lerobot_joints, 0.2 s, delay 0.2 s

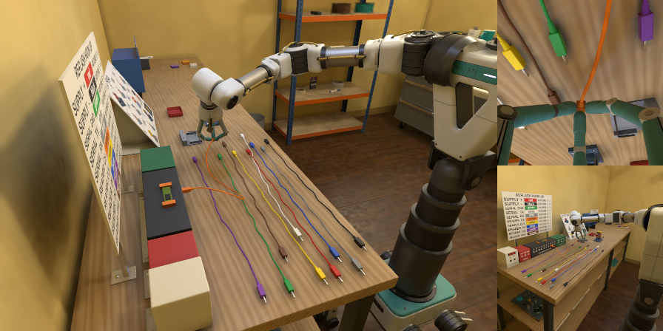R joints 82 51 -88 83 62 -105 77, 618 -518 53, -13 -50 -86, 72 -64 27, 5, tips 0 -11 198, 10 7 199, -4 2 197. Torso joints 316. Base. Camera 836 505 567, -28 -80 -53, -94 33 0
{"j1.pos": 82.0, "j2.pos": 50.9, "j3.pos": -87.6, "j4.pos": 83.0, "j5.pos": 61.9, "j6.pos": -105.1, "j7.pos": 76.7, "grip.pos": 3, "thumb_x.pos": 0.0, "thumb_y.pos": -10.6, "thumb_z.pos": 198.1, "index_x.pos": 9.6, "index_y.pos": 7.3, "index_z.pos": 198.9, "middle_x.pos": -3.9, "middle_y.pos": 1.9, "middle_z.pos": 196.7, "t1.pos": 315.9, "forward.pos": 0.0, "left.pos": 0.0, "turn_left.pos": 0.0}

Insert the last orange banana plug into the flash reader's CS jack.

{"j1.pos": 84.7, "j2.pos": 55.1, "j3.pos": -89.3, "j4.pos": 97.6, "j5.pos": 57.0, "j6.pos": -104.2, "j7.pos": 66.3, "grip.pos": 0, "thumb_x.pos": 0.0, "thumb_y.pos": -4.0, "thumb_z.pos": 195.7, "index_x.pos": 0.7, "index_y.pos": -1.5, "index_z.pos": 195.0, "middle_x.pos": -0.2, "middle_y.pos": -0.3, "middle_z.pos": 195.2, "t1.pos": 315.7, "forward.pos": 0.0, "left.pos": 0.0, "turn_left.pos": 0.0}
